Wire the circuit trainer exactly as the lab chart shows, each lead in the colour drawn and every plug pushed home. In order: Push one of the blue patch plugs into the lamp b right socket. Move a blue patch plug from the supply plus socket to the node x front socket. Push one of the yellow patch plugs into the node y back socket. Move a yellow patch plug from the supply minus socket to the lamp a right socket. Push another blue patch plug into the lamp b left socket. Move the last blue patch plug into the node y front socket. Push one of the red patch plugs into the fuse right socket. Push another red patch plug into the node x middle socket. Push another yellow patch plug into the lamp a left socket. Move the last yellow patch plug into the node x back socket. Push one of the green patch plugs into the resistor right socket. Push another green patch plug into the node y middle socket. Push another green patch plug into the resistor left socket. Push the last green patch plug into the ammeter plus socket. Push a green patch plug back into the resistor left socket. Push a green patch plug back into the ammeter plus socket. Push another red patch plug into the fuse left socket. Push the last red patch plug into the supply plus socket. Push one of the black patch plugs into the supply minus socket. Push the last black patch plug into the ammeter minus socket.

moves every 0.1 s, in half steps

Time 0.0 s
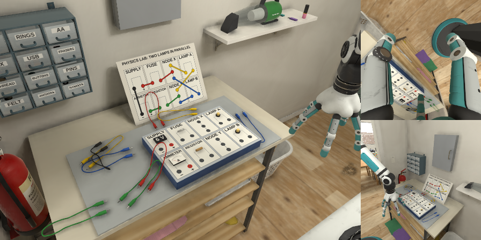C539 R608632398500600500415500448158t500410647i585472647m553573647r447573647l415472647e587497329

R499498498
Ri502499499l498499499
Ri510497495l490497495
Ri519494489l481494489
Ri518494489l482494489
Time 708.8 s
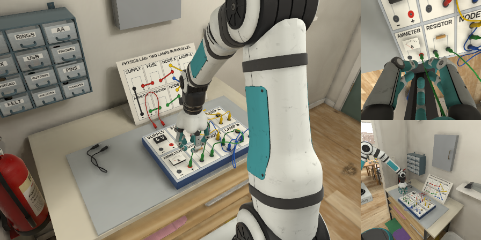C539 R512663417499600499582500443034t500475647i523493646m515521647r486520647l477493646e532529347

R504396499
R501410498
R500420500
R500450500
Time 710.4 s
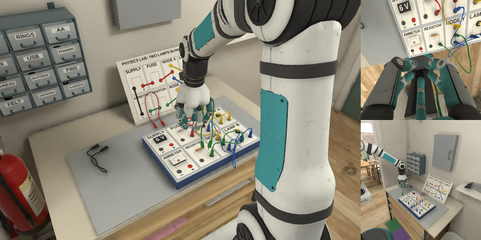C539 R512640418500600500582500443033t500475647i523493646m514520647r486520647l477493646e535524334

hold
hold
R487498499500498500500
R469498500
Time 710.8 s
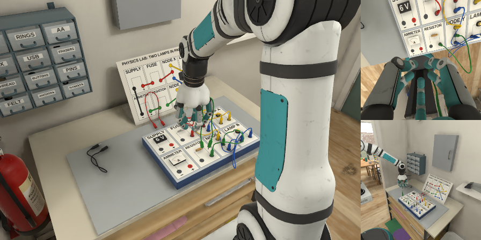C539 R511640418500600500582500443033t500475647i523493646m514520647r486520647l477493646e535524335

R452500499500496500500
R442500493500492500500
R438502486500490500500
R439504482501492502500
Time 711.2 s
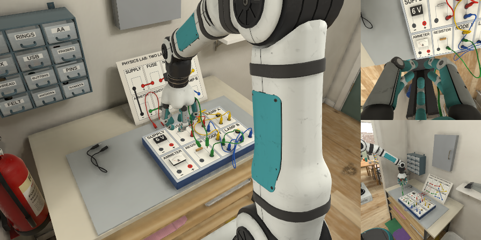C539 R499641417501600500585499447033t500475647i523493646m514520647r486520647l477493646e531525336

R442506477501490502500
R444506472500490500500
R445508467500488500500
R445508467501488502500
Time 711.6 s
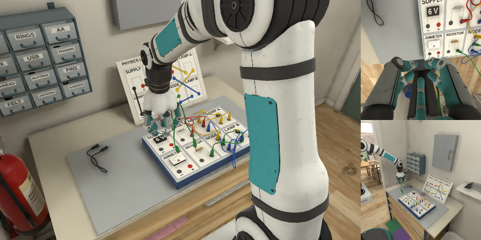C539 R486642411501600500589499454033t500475647i523493646m514520647r486520647l477493646e527525336

R445508467501488502500
R447510467498488501500
R447514467498488501500
R449516466501488502500
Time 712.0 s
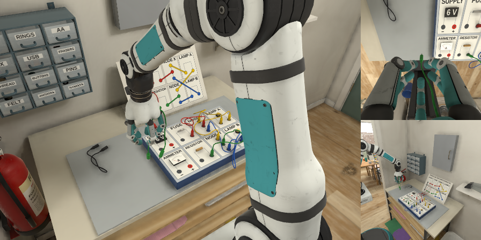C539 R474645404501600500592499462033t500475647i523493646m514520647r486520647l477493646e523526335

R451520466501488502500
R456528467500488500500
R458536470500488500500
R463540471501490502500
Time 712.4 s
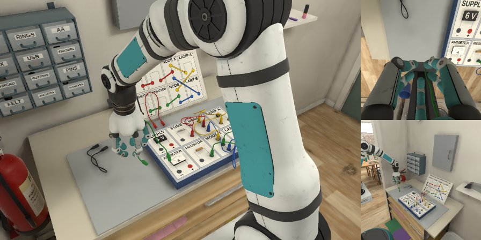C539 R463651397501600500596499470033t500475647i523493646m514520647r486520647l477493646e517528336

R469544471499490502500
R472548474499490502500
R475548478500492500500
R480544479500494500500
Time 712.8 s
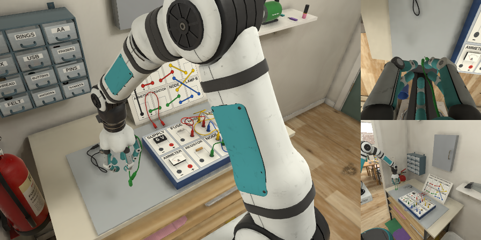C539 R457662392501600500597499477033t500475647i523493646m514520647r486520647l477493646e511531339

R484534481
R490522488501498502500
R496510495
R501502498
